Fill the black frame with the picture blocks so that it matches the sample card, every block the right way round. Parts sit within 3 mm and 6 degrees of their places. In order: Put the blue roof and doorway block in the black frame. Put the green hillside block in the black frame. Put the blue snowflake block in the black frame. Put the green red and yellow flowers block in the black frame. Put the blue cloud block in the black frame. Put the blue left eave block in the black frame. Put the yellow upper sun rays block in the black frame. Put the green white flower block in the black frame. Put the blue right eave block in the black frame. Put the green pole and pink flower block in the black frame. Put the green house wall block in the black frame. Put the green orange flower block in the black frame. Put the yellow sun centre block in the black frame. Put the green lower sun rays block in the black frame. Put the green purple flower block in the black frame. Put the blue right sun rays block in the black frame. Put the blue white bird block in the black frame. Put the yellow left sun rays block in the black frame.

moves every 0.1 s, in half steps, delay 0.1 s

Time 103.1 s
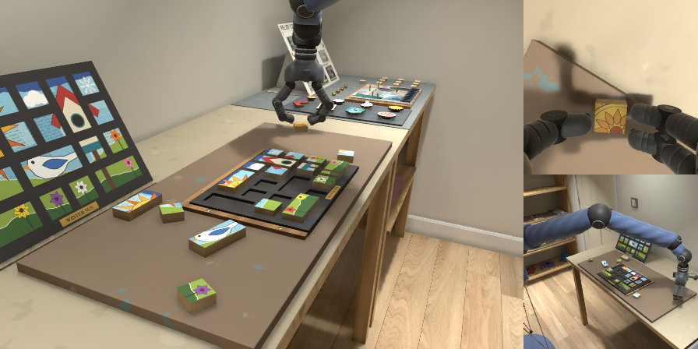C522 R534588566500600499600500506038t500469659i515529660m485530661e593457474

hold
hold
hold
Rt500505500i500496500m500495500
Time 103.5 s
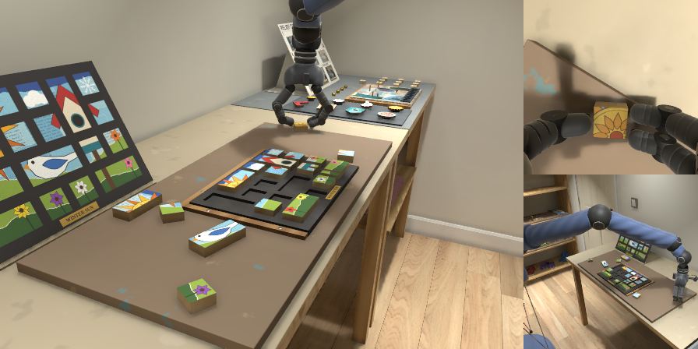C522 R534589566500600500600500505038t500469659i515529660m485530661e592458474

Rt500506500i500495500
Ri500495500m500494500
Rt500498500i500495500m500498500
Rt500499499i500499499m500498499
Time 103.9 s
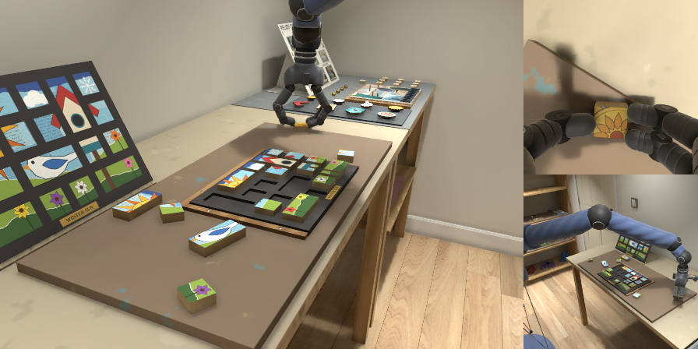C522 R534589566500600500600500506031t500472659i515525661m485526661e592458474

Rt500502498i500498498m500497498
R502494496i500500499
R502480496t500504499i500498500m500497499
R502468494
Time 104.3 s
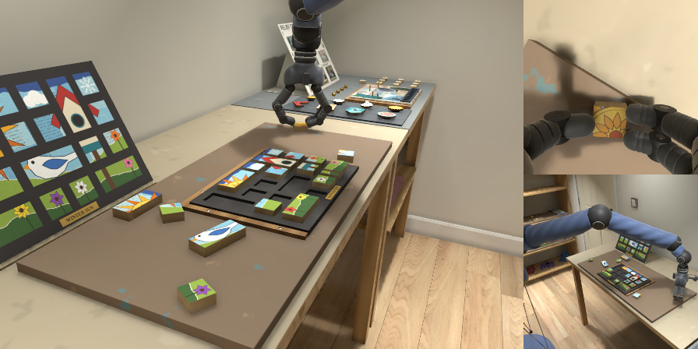C522 R533588565500600500600500506029t500473658i515525660m485525660e592457474

R498462480500508500500
R493464458500520502500t500504499i500497499m500496499
R484470425498536502500i500496499e519462490
R476478396498550502500t500505498i500496498m500495498e512442479
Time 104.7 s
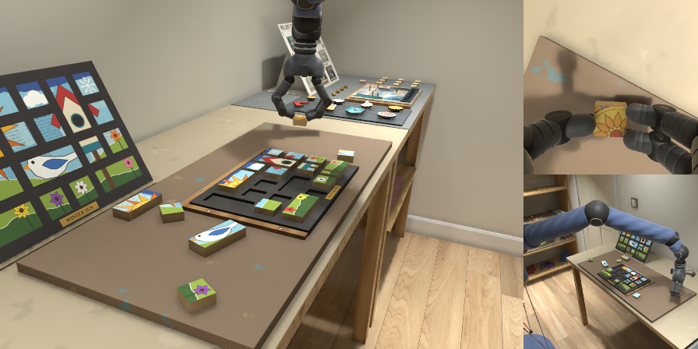C522 R532582560499600500600501495029t500473659i515525660m485524660e596452473

R470482380496558502500i500495498e517448481
R470488376496560504500e536474495
R470492376494562504500e547498508
R470496372492564503500e549514514
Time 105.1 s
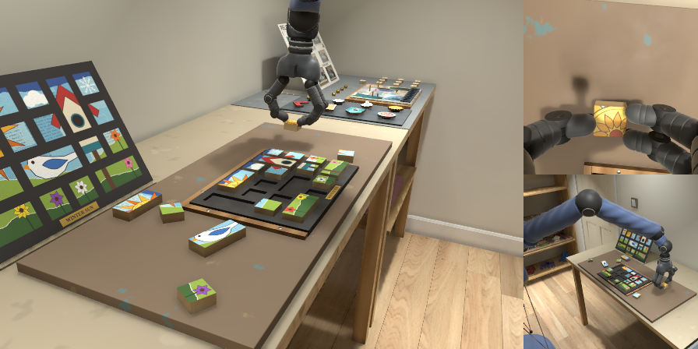C522 R525580532496600500586504450029t500473659i515524660m485524660e607439469

R467496366492566503500
R467494364492566503500
R467494366492566503500
R467496366490566503500
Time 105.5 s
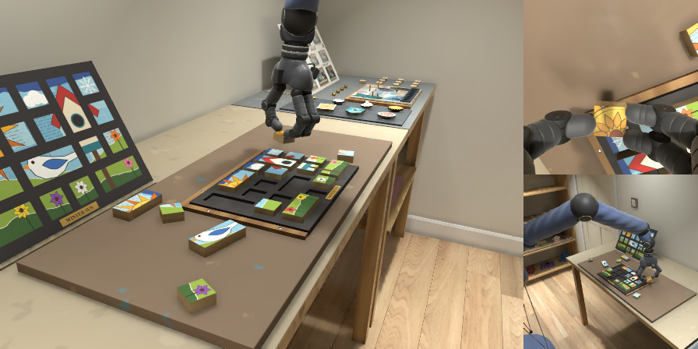C522 R518580508493600498558503418029t500473659i515524660m485524660e615440471

R469498366490566501500
R470496368490566501500
R470498368488566501500
R468498368488566503500
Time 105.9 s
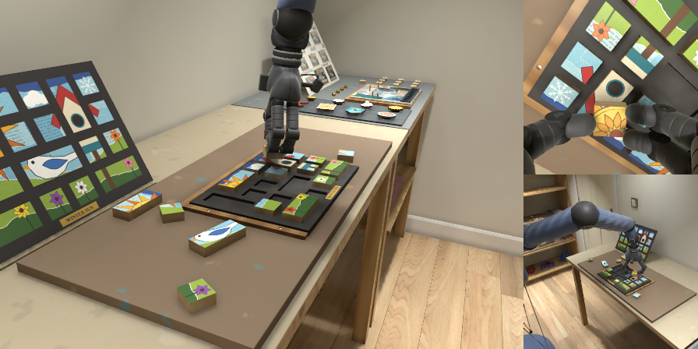C522 R510580477490599497507498400029t500473659i515524660m485524660e620450475

R470498370488564501500
R473500382488558501500
R479502407490546501500e477554514
R485502437494530500500
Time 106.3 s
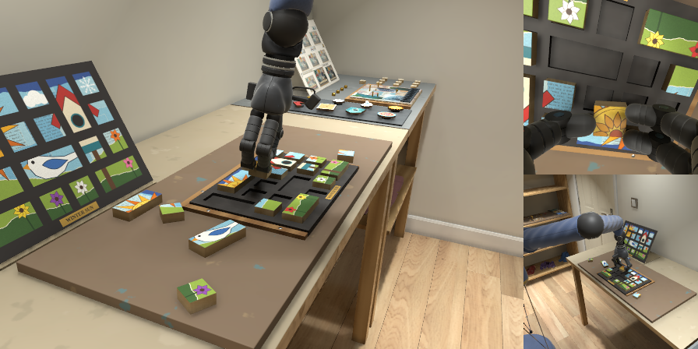C522 R503581452487599495466491406029t500473659i515524660m485524660e616462479

R493500468496516500500
R499498488
hold
hold
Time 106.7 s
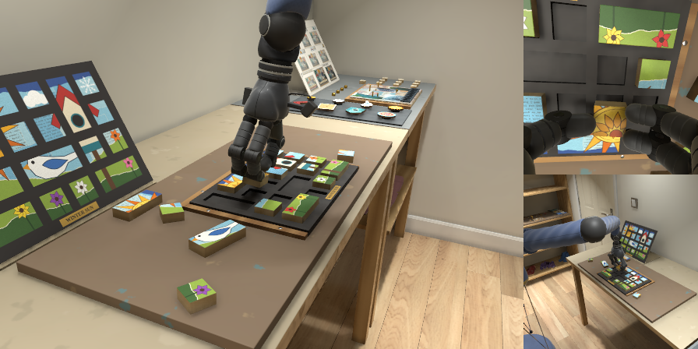C522 R503581448486599495459489409029t500473659i515524660m485524660e615465479

R500512496498498502500
R500526494496498506500
R500524496
R504512500498500502500
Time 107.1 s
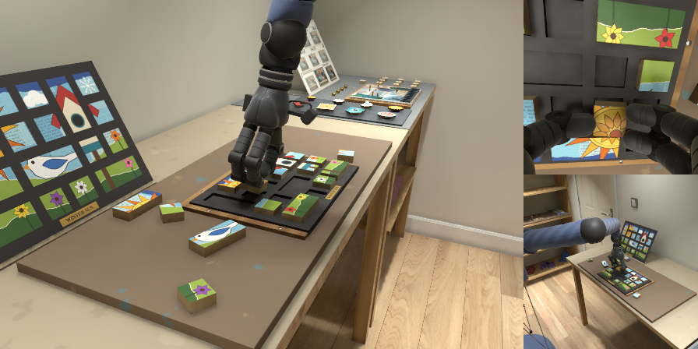C522 R502585448484598493460487409029t500473659i515524660m485524660e616466480

R506504500
R506500500
R500500500497500488500
R496502502494500478500
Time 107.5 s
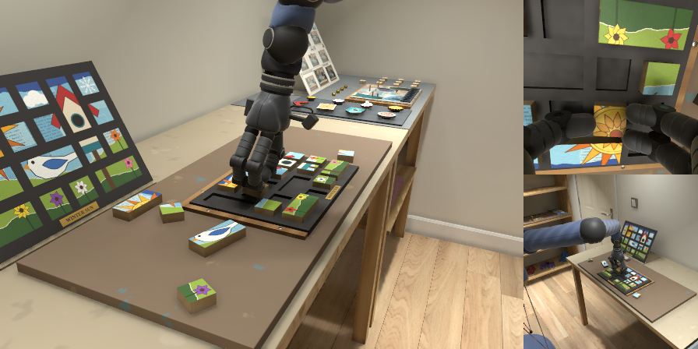C522 R502586448487599492460487409029t500473659i515524660m485524660e614468480

R496506500496500480500
R500502498503500488500
R502498496508500493500
R504498498508500495500
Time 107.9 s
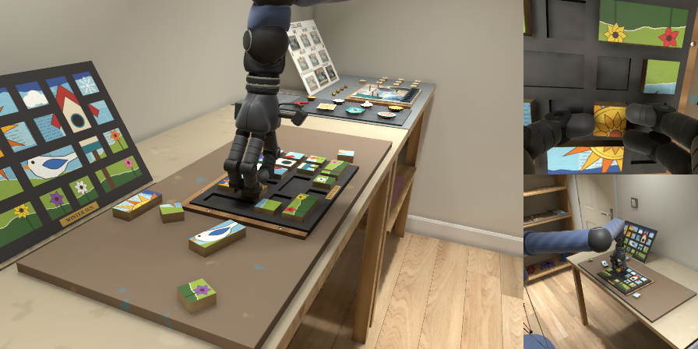C522 R502588448497600492459491409029t500473659i515524660m485524660e607482482

R504498500508500497500e486528501
R502500498508500497500e484512499
R502500496508500495500t500506497m500496499e480498498
R502500496506500498500e484502497
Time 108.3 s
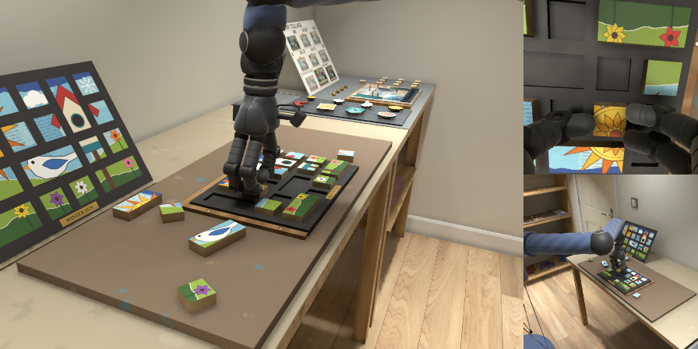C522 R502588448499600496459496409029t500473659i515524660m485524660e605484482

Re492504499
R502498498502500500500e496508500
Re498502500
hold
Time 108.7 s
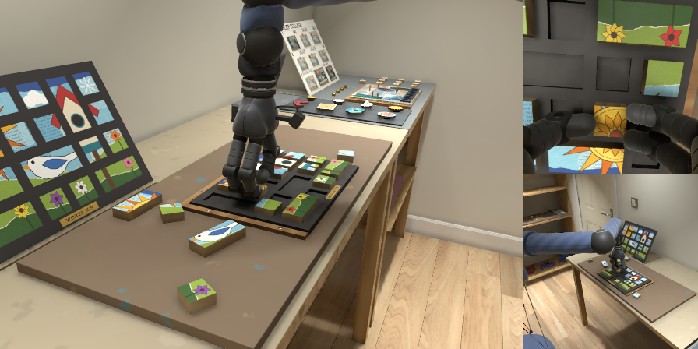C522 R502588448500600499459499409029t500473659i515525660m485524660e603484482

hold
R502496498t500503499i500497499m500498500e500494500
Rt500500499i500499500m500499500e498484498
R502494498t500498500i500502500m500502500e498474496
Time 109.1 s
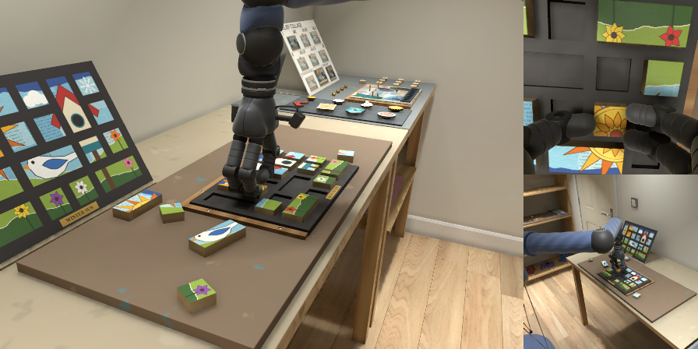C522 R502588448500600499459499409029t500473659i515525660m485524661e603483481

R502490498t500497500i500503500m500503500e500470496
R502480498t500496500i500505500m500506500e495460492
R500472496498502500500m500504500e495442488
R489474489498508500500e478432482
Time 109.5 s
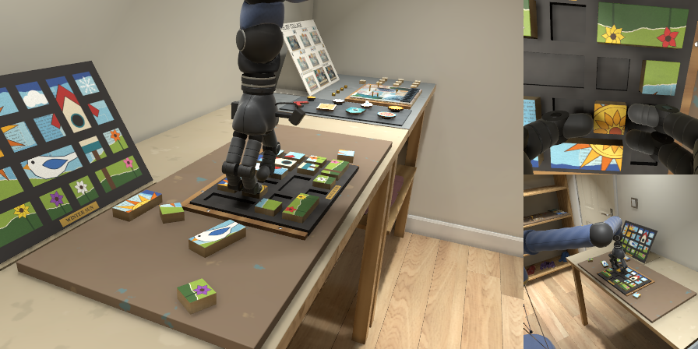C522 R502585448500600499458499409037t500469658i515528660m485529661e602472479

R475482484500516500500e462432477
R462492477500526500500e443430468
R456494471500530500500e435428461
R451494470500532500500e430432457
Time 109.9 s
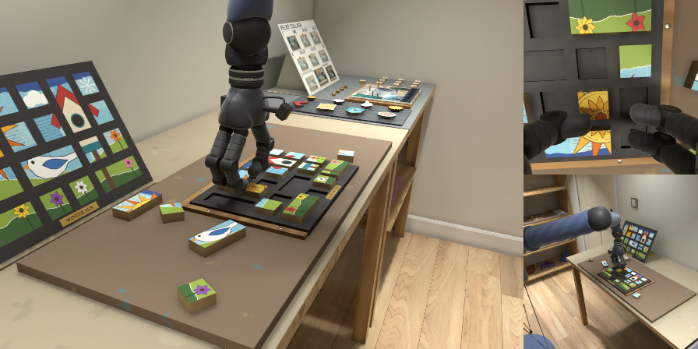C522 R494583444501600499444500417038t500469658i515529660m485529661e590455472

R443494464500538502500e422432448
R430498457500546502500e407432435
R422500450500550500500e398446432
R418506448498554500500e403480443
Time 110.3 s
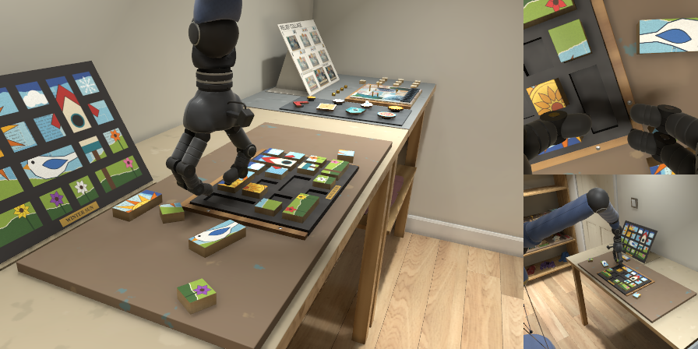C522 R482583437501600500424501435038t500469658i515529660m485529661e576443462

R422512454498552502500
R443518466500540502500
R466520479500524502500
R485518489
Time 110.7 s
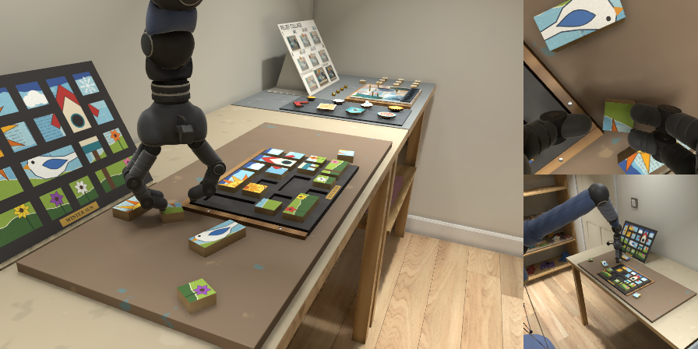C522 R467587428501600500407501464038t500469658i515529660m485530661e556441451

R498514496
R502506500500502502500
hold
R502496500500500502500
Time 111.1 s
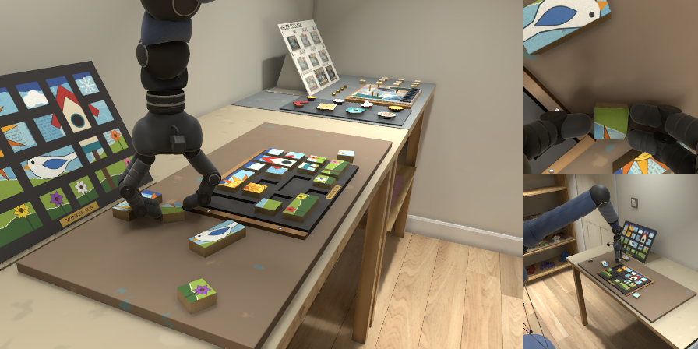C522 R466590428500600500406500466038t500469658i515529660m485530661e555443451

hold
Rt500507500i500495499m500494499
hold
Ri500495500
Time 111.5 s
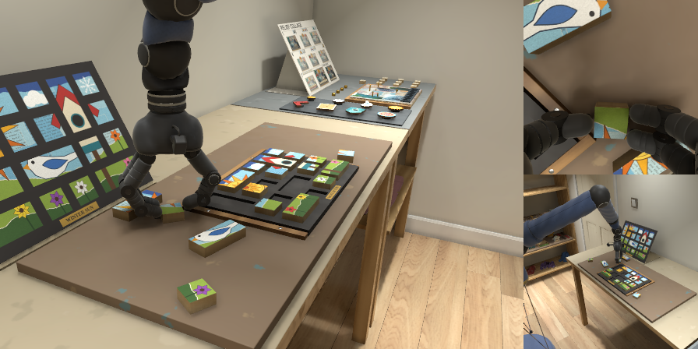C522 R466590428500600500406500466031t500473659i515527660m485526660e556443452

Rt500499500i500499500m500499500
Rt500501499i500499499m500499499
R502500498i500499499m500498499
R502494498t500503499i500498499
R502482498
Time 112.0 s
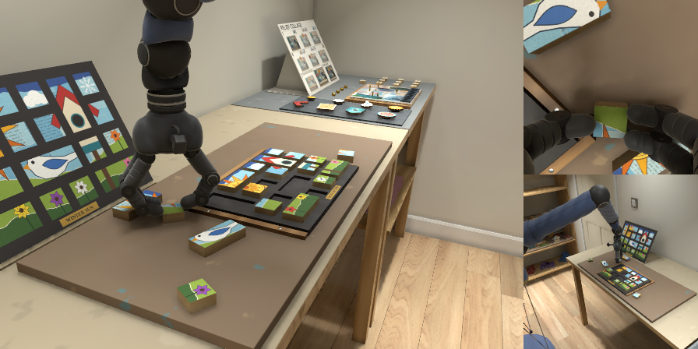C522 R466589428500600500406500466030t500473658i515526659m485525660e556443452

R506468500500498500500m500498500
R518462503500492502500t500503499i500497500m500497500
R537464509498484502500m500497499
R557472516498474504500t500504498i500496499m500496499
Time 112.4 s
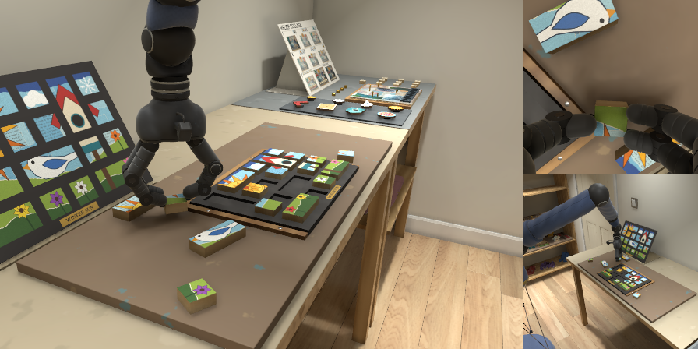C522 R470583429499600500408499460029t500473659i515525660m485525660e562440454

R570480523498468506500t500505498
R572486520500468506500i500496498
R564490519500472506500m500495498e578530548
R559492515500472506500e576538546
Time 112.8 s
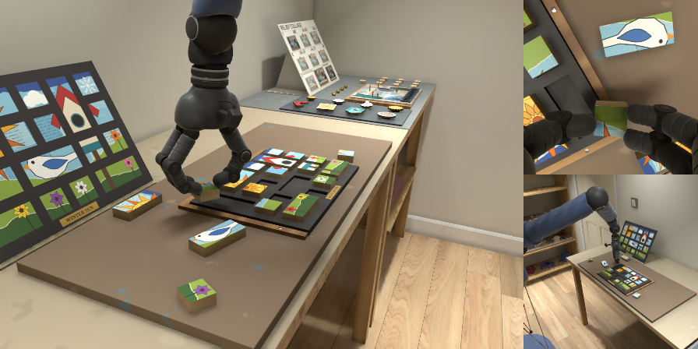C522 R482581433495600498418495443029t500473659i515525660m485525660e576441461

R557494516500472506500e571526535
R559494515502472504500e559490513
R561496515502472504500e550462496
R561498515500472504500e545442484
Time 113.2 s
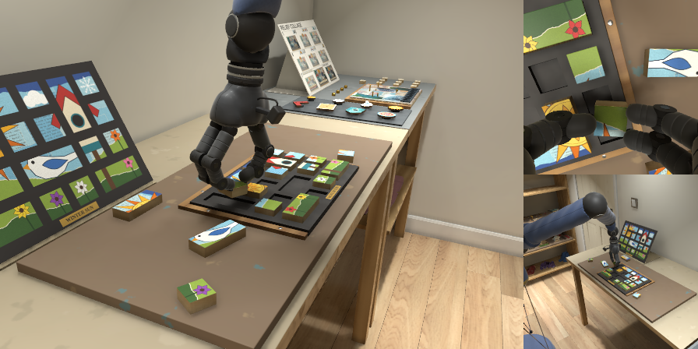C522 R495580437490599497434491425029t500473659i515525660m485525660e595441468

R568498519500470506500e544422470
R580498524503464508500e556426472
R574498520503468508500e559454485
R555500514500476506500e546482496
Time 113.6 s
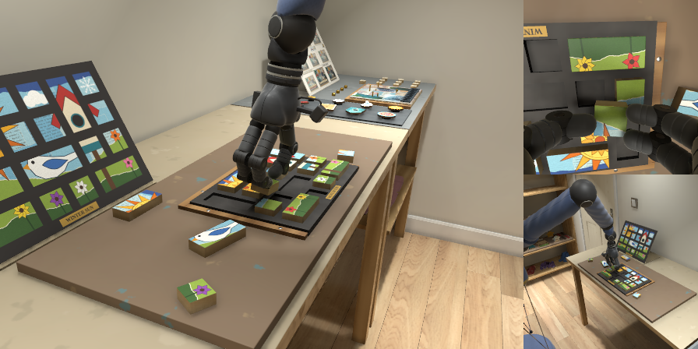C522 R509581441487599495452489413029t500473659i515525660m485525660e604429463

R529500510500486504500
R510500503
hold
hold
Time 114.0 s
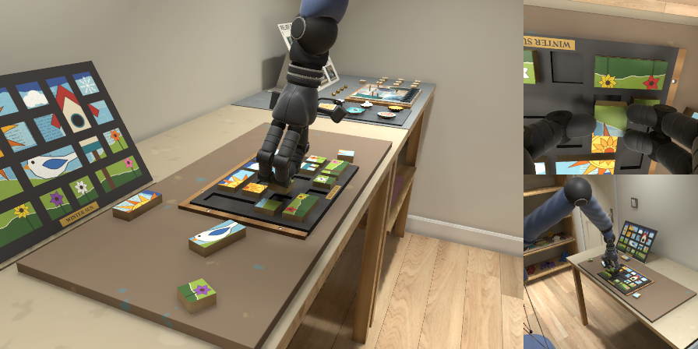C522 R514581443485599494460488409029t500473659i515525660m485525660e611426463

R502498498
R502510500500500502500
R500522504498500504500
R502522504498500504500
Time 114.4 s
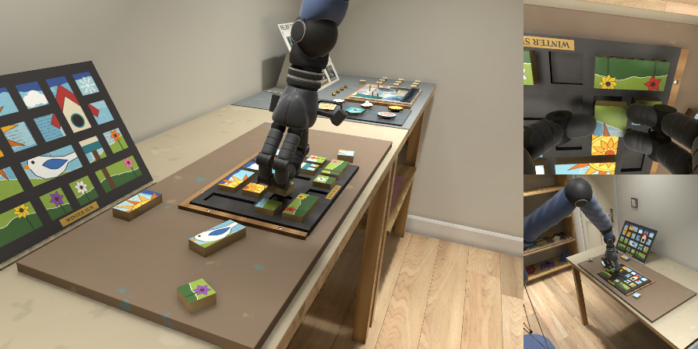C522 R514583443484599494460488409029t500473659i515525660m485525660e611426463

R504514502
R506504498500500502500
R506500498500500498500
R502500500497500488500
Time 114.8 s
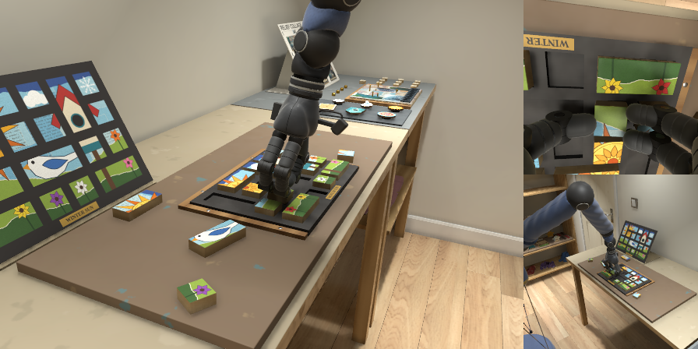C522 R514586443483598493460487409029t500473659i515525660m485525660e611429465

R496502502494500476500
R494506496504500476500
R495508492517500485500
R499502492515500493500
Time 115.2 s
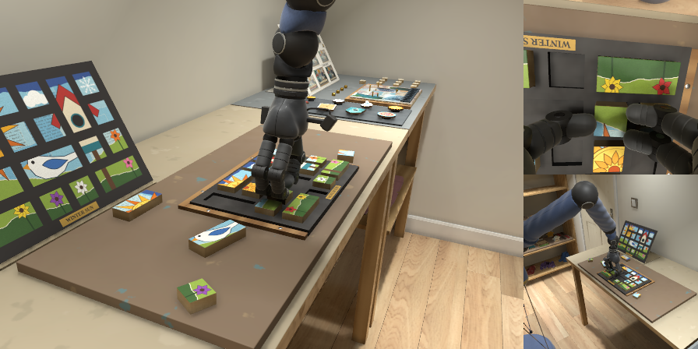C522 R514588443497600496459495409029t500474658i515525660m485525660e599430463

hold
hold
hold
Rt500503499i500498499m500498500
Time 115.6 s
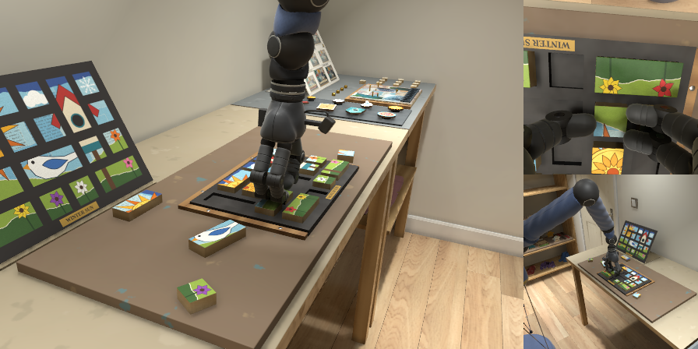C522 R514588443498600499459498409029t500473659i515525660m485525660e597430462

R502496500t500499500i500499500m500499500
R502494500t500498500i500502500m500502500
R502490498t500497500i500503500m500503500
R502480498t500496500i500504500m500505500
R502474496
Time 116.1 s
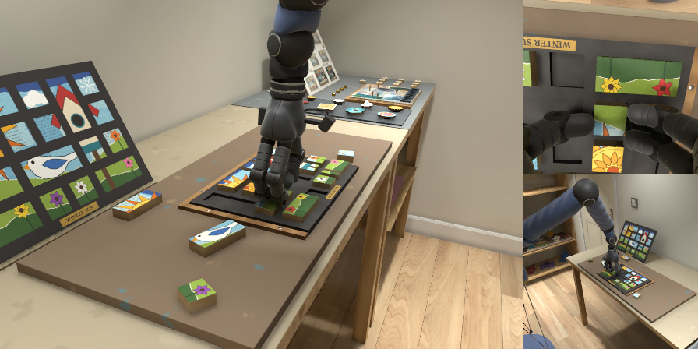C522 R514587443498600499459498409033t500471659i515527660m485527660e597429462

R497476482500504500500
R487482461500508500500e479498494
R474488428500514498500e453504490
R462492401500520498500e433510487
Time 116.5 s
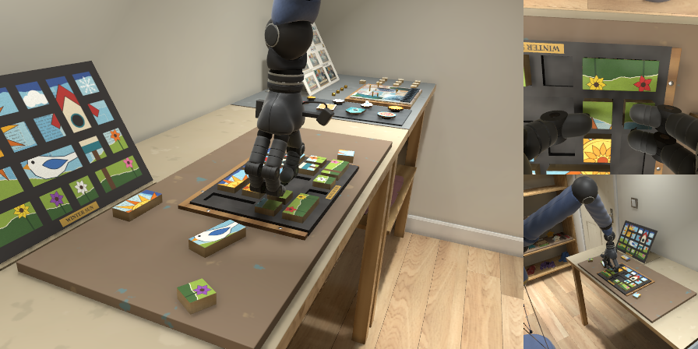C522 R510583435498600499453498412038t500469659i515529660m485530660e593427460

R455494381500524498500e418512480
R452494375500526500500e409506469
R452496371500526500500e403502460
R452496371498526500500e400498450
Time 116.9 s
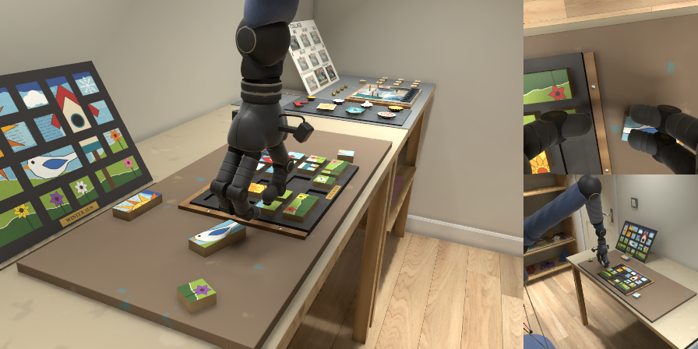C522 R500582410499600501438500422038t500469659i515529660m485530660e573426452

R454500371498526500500
R454502373498526500500
R454506379498526500500
R457510389498522500500
